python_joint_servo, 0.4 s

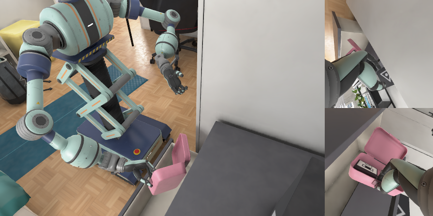R joints 56 49 -116 75 -75 -48 80, 612 -344 560, 91 -34 -23, 35 94 0, 0, tips 15 37 124, 21 47 125, 4 51 125, -12 53 122. L joints 59 44 -96 115 -38 -41 -76, 565 45 803, 71 -50 49, -40 29 87, 44, tips 15 -17 124, 21 -76 125, 4 -76 125, -12 -77 121. Torso joints 244. Camera 923 -615 1385, -43 57 -70, 85 51 -10
right.servo_j([0.984, 0.854, -2.029, 1.317, -1.306, -0.836, 1.392])
right.gripper.move(0.000)
right.move_thumb(0.015, 0.037, 0.124)
right.move_index(0.021, 0.047, 0.125)
right.move_middle(0.004, 0.051, 0.125)
right.move_ring(-0.012, 0.053, 0.122)
left.servo_j([1.038, 0.771, -1.675, 2.014, -0.666, -0.722, -1.331])
left.gripper.move(0.044)
left.move_thumb(0.015, -0.017, 0.124)
left.move_index(0.021, -0.076, 0.125)
left.move_middle(0.004, -0.076, 0.125)
left.move_ring(-0.012, -0.077, 0.121)
torso.move(0.244)

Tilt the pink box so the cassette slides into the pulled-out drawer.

right.servo_j([0.862, 0.681, -2.065, 0.957, -1.496, -1.031, 1.497])
right.move_thumb(0.022, 0.073, 0.105)
right.move_index(0.018, 0.025, 0.113)
right.move_middle(0.004, 0.045, 0.122)
right.move_ring(-0.011, 0.041, 0.115)
left.servo_j([1.037, 0.772, -1.675, 2.015, -0.668, -0.722, -1.330])
left.move_index(0.021, -0.075, 0.125)
left.move_ring(-0.012, -0.077, 0.122)
